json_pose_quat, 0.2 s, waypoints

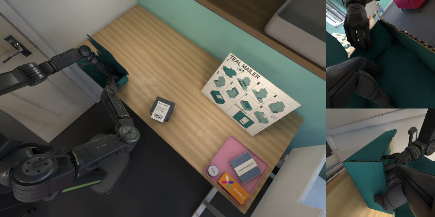R 539 20 849, 62 -12 -77, 21 98 2, 12, tips 13 30 101, 17 55 103, 3 54 103, -11 54 102, -23 56 92. L 570 146 812, 12 -6 -99, 5 100 -5, 81, tips 11 11 101, 18 -85 105, 4 -83 106, -11 -86 102, -24 -85 88. Base. Camera 273 -484 1736, 29 18 -94, 53 -85 1
{"right": {"position": [0.539, 0.020, 0.849], "rotation": [0.335, 0.104, 0.936, -0.025], "gripper": 0.012, "thumb": [0.013, 0.030, 0.101], "index": [0.017, 0.055, 0.103], "middle": [0.003, 0.054, 0.103], "ring": [-0.011, 0.054, 0.102], "little": [-0.023, 0.056, 0.092]}, "left": {"position": [0.570, 0.146, 0.812], "rotation": [0.061, 0.021, 0.998, -0.028], "gripper": 0.081, "thumb": [0.011, 0.011, 0.101], "index": [0.018, -0.085, 0.105], "middle": [0.004, -0.083, 0.106], "ring": [-0.011, -0.086, 0.102], "little": [-0.024, -0.085, 0.088]}, "base": [0.000, 0.000, 0.000]}

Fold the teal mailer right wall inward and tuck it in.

{"right": {"position": [0.549, 0.013, 0.835], "rotation": [0.331, 0.102, 0.938, -0.036], "gripper": 0.001, "thumb": [0.018, 0.060, 0.085], "index": [0.017, 0.038, 0.098], "middle": [0.004, 0.048, 0.101]}, "left": {"position": [0.570, 0.147, 0.804], "rotation": [0.054, 0.025, 0.998, -0.020], "gripper": 0.080, "thumb": [0.012, 0.010, 0.101], "index": [0.018, -0.085, 0.106], "middle": [0.009, -0.085, 0.107], "little": [-0.024, -0.085, 0.087]}}
